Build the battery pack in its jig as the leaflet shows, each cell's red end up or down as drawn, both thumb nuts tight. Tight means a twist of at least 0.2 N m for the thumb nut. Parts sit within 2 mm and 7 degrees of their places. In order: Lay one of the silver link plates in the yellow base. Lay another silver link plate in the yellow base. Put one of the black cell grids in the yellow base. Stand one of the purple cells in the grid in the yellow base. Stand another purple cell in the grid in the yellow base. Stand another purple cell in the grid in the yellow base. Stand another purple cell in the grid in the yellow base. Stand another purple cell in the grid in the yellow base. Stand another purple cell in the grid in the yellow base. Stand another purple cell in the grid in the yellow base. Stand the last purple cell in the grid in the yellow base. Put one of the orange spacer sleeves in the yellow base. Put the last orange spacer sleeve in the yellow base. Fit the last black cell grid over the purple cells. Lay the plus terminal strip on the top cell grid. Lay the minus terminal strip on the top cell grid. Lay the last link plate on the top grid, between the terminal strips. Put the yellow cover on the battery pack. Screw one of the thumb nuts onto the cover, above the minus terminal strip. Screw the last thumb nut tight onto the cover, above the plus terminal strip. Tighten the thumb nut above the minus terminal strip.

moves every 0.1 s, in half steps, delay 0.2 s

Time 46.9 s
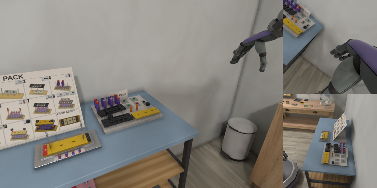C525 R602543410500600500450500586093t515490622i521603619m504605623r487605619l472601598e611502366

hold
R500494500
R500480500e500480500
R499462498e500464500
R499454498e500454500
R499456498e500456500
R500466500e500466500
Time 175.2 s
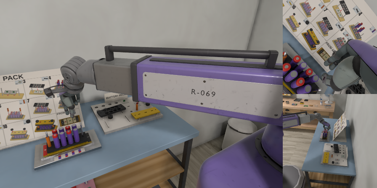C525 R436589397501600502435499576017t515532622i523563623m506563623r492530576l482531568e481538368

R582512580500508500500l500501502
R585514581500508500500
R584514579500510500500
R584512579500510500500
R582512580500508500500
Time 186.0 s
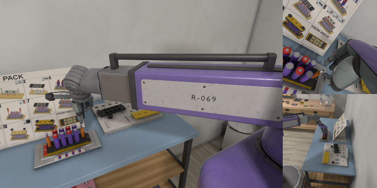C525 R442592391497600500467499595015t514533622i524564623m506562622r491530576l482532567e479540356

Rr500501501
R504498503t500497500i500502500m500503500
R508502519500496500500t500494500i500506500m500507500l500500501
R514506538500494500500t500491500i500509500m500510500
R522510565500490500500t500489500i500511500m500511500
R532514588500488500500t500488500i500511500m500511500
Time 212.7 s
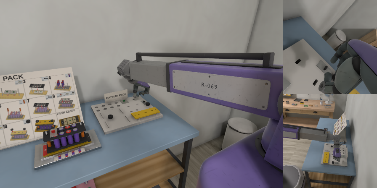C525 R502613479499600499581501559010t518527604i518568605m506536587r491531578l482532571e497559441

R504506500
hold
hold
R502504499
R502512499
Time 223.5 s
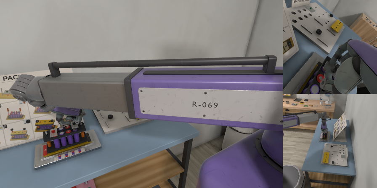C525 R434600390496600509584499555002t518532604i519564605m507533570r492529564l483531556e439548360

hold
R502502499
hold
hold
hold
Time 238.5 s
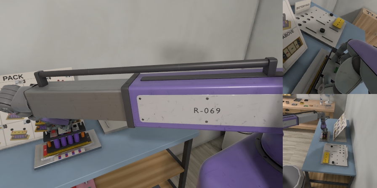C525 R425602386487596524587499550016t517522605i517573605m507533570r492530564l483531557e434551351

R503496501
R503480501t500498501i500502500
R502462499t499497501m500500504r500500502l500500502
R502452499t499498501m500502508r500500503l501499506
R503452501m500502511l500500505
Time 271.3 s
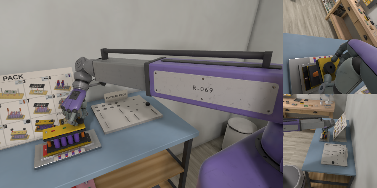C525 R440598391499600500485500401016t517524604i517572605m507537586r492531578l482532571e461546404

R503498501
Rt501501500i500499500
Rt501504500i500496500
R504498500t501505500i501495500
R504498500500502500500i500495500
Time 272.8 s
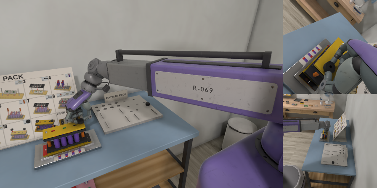C525 R440599392501600499411501454005t517530604i518564605m507534582r492530574l483531566e482546393

R508498498503612501500t501511495m500499496r500499496l501499496
R507498496504610503500m500499496r500499496l501500496
R507498496504610503500m500499496r500499496
R504498495503608501500m500499496r500499496l500500498
R504498495504610500500m500499496r500500496l500500498
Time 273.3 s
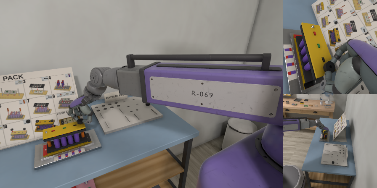C525 R441599392501600498413501550003t518530604i518564605m507532576r492529569l484530560e489545370

R503498496504614500500
R503498496504614498500m500500497r500500497l500501499
R500498496504614498500
R500498496504612498500
R500498496502614499500m500501499r499501498
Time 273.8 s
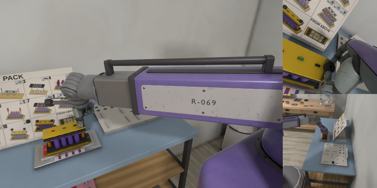C525 R442599391500600499495501600003t517530604i518564605m507532571r492528565l483531557e471545356

R499498498501614497500
R497498499501612497500
R497498499501612497500
R499498498498584496500
R500498500498542496500
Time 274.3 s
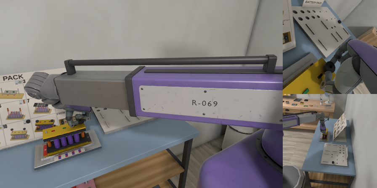C525 R441599390499600501582501558003t517530604i518564605m507533570r492529564l483531557e446546363

hold
R503498501499502498500
Rt502510496
Rt501505498i501494498r500500499
Rt499500500i500501500r500499500
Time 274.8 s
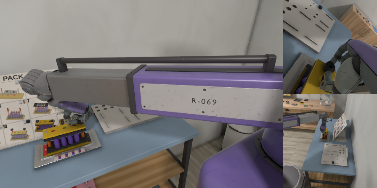C525 R441599390500600500591500542004t518530604i518564605m507533570r492529564l483531557e441546367

R500498500500498500500t500499500r499500500
Ri500501500r500501500
R503498501500470500500t500498500r500501500
R505498502500428500500t500498500i500501500
R505498502500398500500t500494500i499505500m500500502r500500501l500500501
R505498502500390500500i499507499m500501508r499501504l500499505
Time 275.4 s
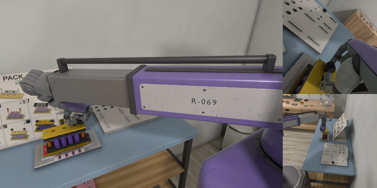C525 R441599390500600500579500562007t517528605i518567606m507533570r492529565l483531557e446546362

R505498502501386502500i500505499m500501511r499501506l500499507
R504496503501386502500t500499500i500501500m499502511l500500506
R504496503501386502500i500499500m499503508r500501503l500501504
R502496504499386503500m499503506r500501503
R502496504499388503500m500501503r500501503l500501502
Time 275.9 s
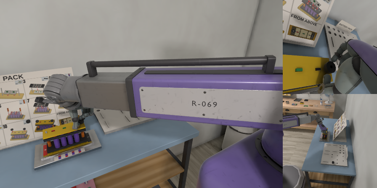C525 R442599391502600499490501600016t517523605i517572605m506534582r491530572l482531564e471545356

R502496504500386504500m500501502r500501503l500501502
R502498504500388504500m500500502r500501503l500501502
R501496506499390503500r500500503l500501505
R498496505499390503500l500501505
R497496504497388504500
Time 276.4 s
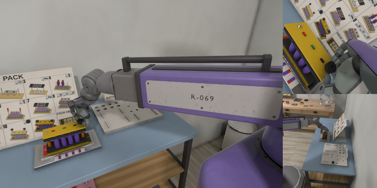C525 R441599392502600501407502538016t517523605i517572605m506536587r491532577l482532568e489545369

R498498501497388504500
R498496501496386502500
R498496501496386502500
R497496499496386500500
R499496498496386500500
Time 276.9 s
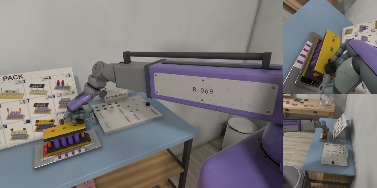C525 R440599392501600501413501451016t517523605i517572605m506536587r491531578l482532570e483546393

R499496498497386499500
R500496500497410499500
R502496499497452499500
hold
hold
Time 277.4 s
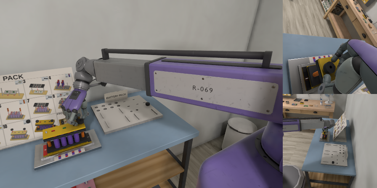C525 R440599391500600500475500403016t517523605i517572605m506536587r491531578l482532570e464546404

hold
R500498500t500504500i500496500
Rt500505500i501495500
R502498499500502500500i501495500
R503498501500506500500t500503499i501495499m500501500
R503498501500516500500i500495499
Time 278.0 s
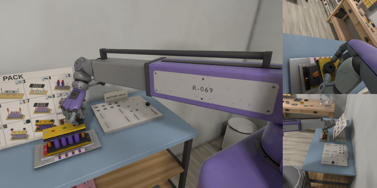C525 R440599391500600500475500403010t517527605i518568605m506536587r491531578l482532570e463546404

R503498501500532500500t500502500i500495499
R505498502500568500500i499500500
R506498503502600499500t501502499i501496498m500499499r500500499l501500500
R506498503501618502500t501506497i502492496m500498496r500499496l501499497
R505498502501622502500t501510495i502488493l502499496
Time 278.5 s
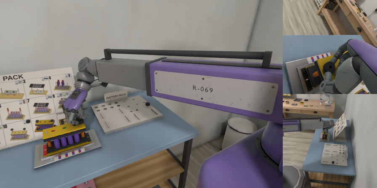C525 R440599392501600500443500418007t517529604i518565605m506536587r491531578l482532570e475546400

R507498501503622501500t501509496i502489495m500498496r500499496
R506498499503620501500t501511495i502488494m500498496r500499496l502500496
R506496499504614503500m500498496r500499496l501499496
R505496497504610503500m501499496r500499496
R505498497503606501500m501499496r500499496l501499496
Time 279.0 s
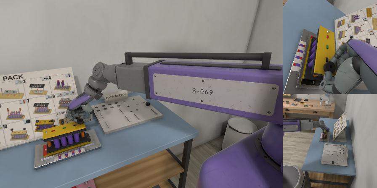C525 R441599392502600499401502511004t518530604i518564604m506533581r492530573l483531565e489545377

R504498495503606501500m500499496r500499496l501500496
R504498495504608500500m500499496r500499496
R503498496504614500500m500499496r500499496l500500498
R503498496504618498500m500500496r500500496l500500498
R501498497504620498500
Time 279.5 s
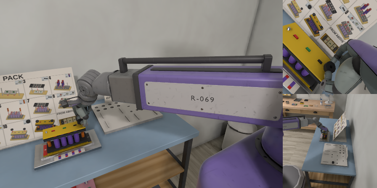C525 R442599392500600498452502588003t518530604i518564605m507532575r492529568l484530559e479545358

R500498496504622498500
R498498496504622498500m500501498r500500497
R498498496501620497500
R499498498499622498500
R499496498500600496500
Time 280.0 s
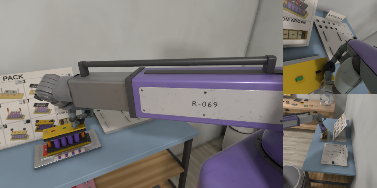C525 R442599390499600500563501578003t518530604i518564605m507533571r492528565l483530557e452546359

R500496500500556496500
hold
hold
Rt500508496i502490495
Rt500503498i501496498r500500499
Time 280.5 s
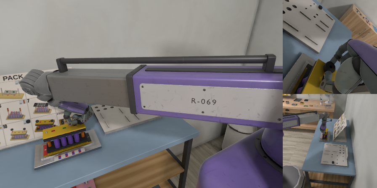C525 R441599390500600500591500542004t518530604i518564605m507533570r492528564l483530557e441546367

R502498499500498500500t500499500i500501500r500500501
R502498499500490500500r499500500
R503498501500452500500t500498500i500501500r500500499
R504498503500412500500r500500499
R505498502500388500500t500497500i500502500
R505496502500384500500t499494501i499506500m500500504r500500503l500500502
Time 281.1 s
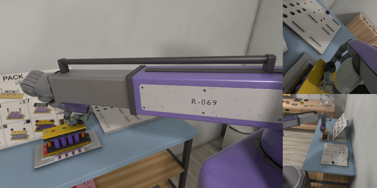C525 R441599391500600500573500568007t518528604i518567605m507533570r492528565l483530557e447546361

R504496503501382502500i499506500m500502509r499501505l500500505
R504496503501380502500t499497500i499503500r499501505l499501510
R504498503501380502500t500500499m499503509r500501504l499501507
R502498504499384503500m499502507r500502505l500501504
R502496504499388503500m500501506r500502505l500501502
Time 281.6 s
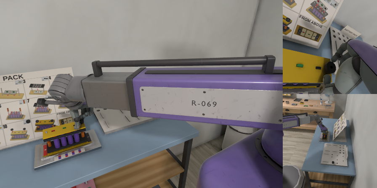C525 R442599391502600499477501597016t517523605i517572605m507535579r492529571l482531564e474545356

R502496504500390504500m500501505l500501502
R500496504498392505500m500501502r499501504l500501505
R500496504497392504500m500501502l500501505
R498496505499392503500
R497498504497386504500m500500501
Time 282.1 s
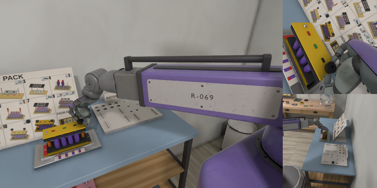C525 R441599392502600501403502526016t517524604i517572605m506536586r491532578l482532570e489545372

R498498501496384502500
R497496499496382502500
R497496499496384502500
R497496499496382500500
R500496500496410500500
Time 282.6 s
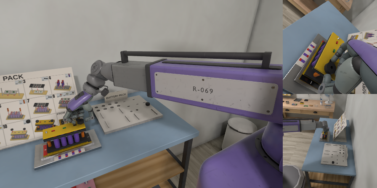C525 R440599392500600501428501431016t517524604i517572605m506536587r491532579l482532570e480546396

R500496500497456499500
hold
hold
hold
R503498501t500504500i500496500
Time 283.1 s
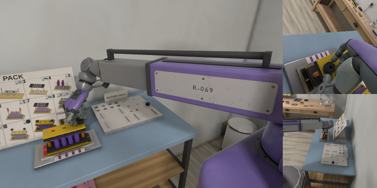C525 R440599392500600500452500412016t517524604i517572605m506536587r491532579l482532570e470546402

R504498500t501505500i501495500
Ri501495500
R503496501500504500500t500503500i501495499
R503496501500516500500i501495499
R503498501500534500500t500502500i500499500
R504498500500566500500t500499499i500498499
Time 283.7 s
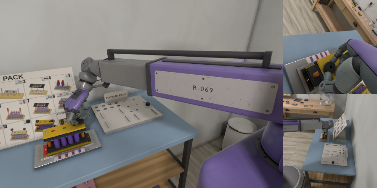C525 R440599392501600500448500415008t518529604i518566605m506536587r491532579l482532570e471546402

R505498502500594500500t501504498i501494497m500499497r501499496l501500498
R507498501501610502500t501508496i502489494m500498496l501499496
R507498501503612501500t501510496i502489494m500498496r500499496l502499496
R506498499503614501500t502511496i502488494m500498496r500499496l502499496
R506496499503612501500m500498496r500499496l502500496
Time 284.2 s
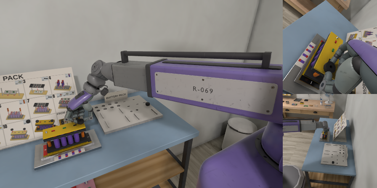C525 R441599392502600499402501478005t517529603i519564604m506535583r492531575l483531567e486546387

R505496497504612503500m500499496r500499496l501499496
R505498497504608503500m500499496r500499496l501499496
R504498495503610501500m500499496r500499496l500499496
R503498496503612501500m500499496r500499496
R503498496504614500500m500499496r500499496l500500498
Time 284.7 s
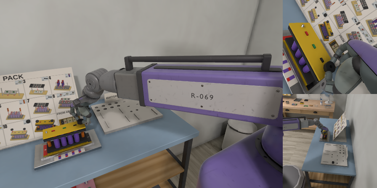C525 R442599392501600498428502569004t517530604i519565605m507533577r492529570l484530560e486545365

R501498497504614498500m500499496r500499496l500501498
R501498497504614498500
R501498497504614498500i501488494m500500497r500500496
R499498498503612496500
R499498498501614497500
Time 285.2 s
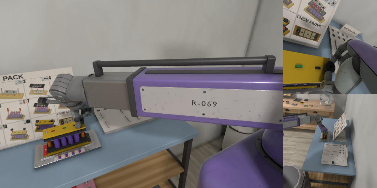C525 R442599391499600499520501598003t517530604i519565605m507531572r492528566l483531557e464546355

R499498498501614497500m500501498r500501498
R499498498501610497500
R500498500500572496500
R503498501498532496500
R503498501
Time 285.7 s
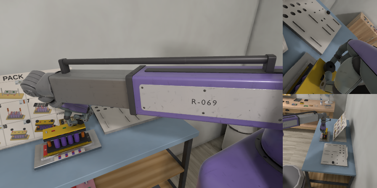C525 R441599390500600501590500544004t517530604i518565605m507532569r492529564l483531557e442546366

hold
Rt502508496i502490495
Rt501503499i501496499r500500499
Rt500499500i500501500r500500501
Rr499500500
R502498499500494500500t500499500r500500499
R503498501501454502500t500499500i500501500r500500499
R505498502501410502500t500497500i500503500
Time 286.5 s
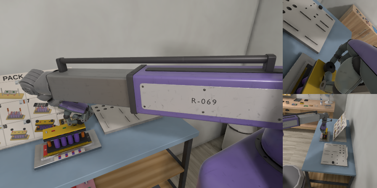C525 R441599390500600500591500542006t517529604i518566605m507532569r492529565l483531557e441546367

R507498501500384500500t499494501i499506500m500500505r500500503l500500502
R505498502500378500500t499493501m500502509l500499506
R504496503501378502500t500497500i499503500m500503510r499501509l499501507
R504496503501378502500m500503509l500500507
R502496504501376502500i500499500m500502507l500501507
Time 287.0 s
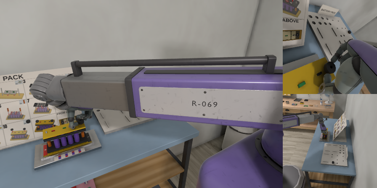C525 R442599391501600499529501596016t516522605i517572605m507533576r492529568l483530560e464546356

R502498504499378503500m500501506r500502505l500501506
R502496504500382504500t500501500m500501505r500501503l500501502
R502496504500390504500m500501502r500501502l500501502
R500496504500392504500m500501502l500501502
R498496505497394504500l500501503
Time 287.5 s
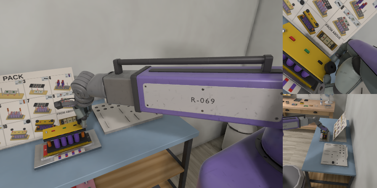C525 R441599391502600500430501572016t517523604i517572605m507536586r492531577l482532568e486545365

R497496504497392504500
R499496503496386502500
R498496501496380502500l500500501
R496496500496376502500
R497496499496376502500
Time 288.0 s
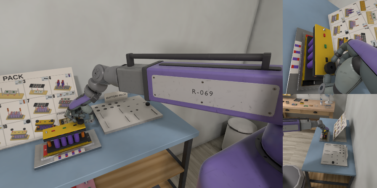C525 R441599392502600501402502483016t517524604i517572605m507537587r492531578l482532570e486545388

R499496498496376502500
R500496500496394500500
R500496500497440499500
hold
hold
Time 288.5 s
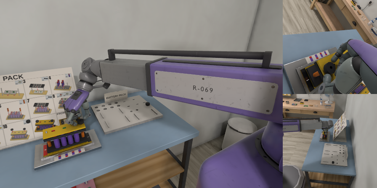C525 R440599392500600501461500408016t517524604i517572605m507537587r492531578l482532570e467546403

R503498501499500498500
hold
Rt500503500i500497500
Rt501505500i501495500
R503498501500502500500i501495500
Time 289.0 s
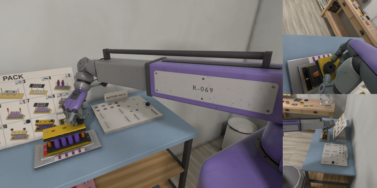C525 R440599392500600500465500407016t517524604i517572605m507537587r492531578l482532570e466546404

Ri501495499
R502498499500506500500t500502499i501495499
R502498499500518500500i500499500
R504498500500542500500t500499499i500499499
R505498502501578502500t500503498i500495497m500499498r500499497l501500498
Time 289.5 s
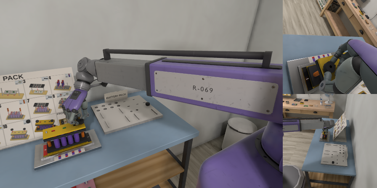C525 R440599392501600500461500408008t518529604i518565605m507537587r492531578l482532570e468546403

R505498502501604502500t501507497i502490495m500498496r500499496l501499496
R505496502501616502500t501510496i502488494m500498496r500499496l502499496
R505496502501618502500m500498496r500499496l502499496
R507496501503620501500t501511496i502488494m500498496r500499496l502500496
R506496499503616501500t500511496m500498496r500499496l501499496
